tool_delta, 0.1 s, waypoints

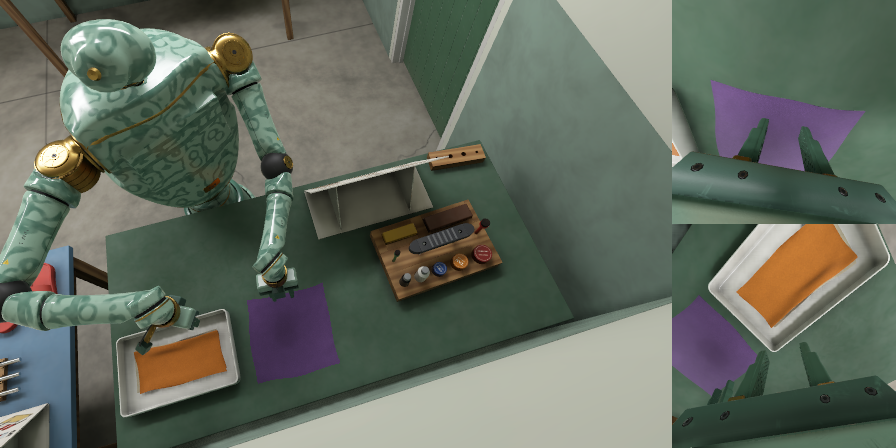R -400 1015 153, 0 100 1, -98 0 20, 44. L -166 1140 248, 4 98 -20, 98 0 20, 43. Base. Camera 2000, 0 92 39, 100 0 0

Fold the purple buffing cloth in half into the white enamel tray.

R500500500500500500500 L502504531500499498500 B500500501
